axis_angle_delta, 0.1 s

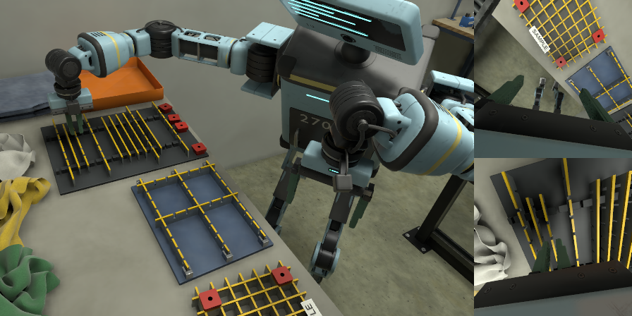R 396 -702 67, 0 -1 -100, -83 56 0, 13. L 540 59 257, 0 0 -100, 0 -100 0, 110. Base. Camera 1065 76 730, -74 -28 -61, -42 90 10

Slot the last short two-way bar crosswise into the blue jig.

right position: 0.0 -0.3 0.0; rotation: -0.49 -0.51 -0.71 0.7
left position: 0.0 0.0 0.0
base: 0.0 0.0 0.0
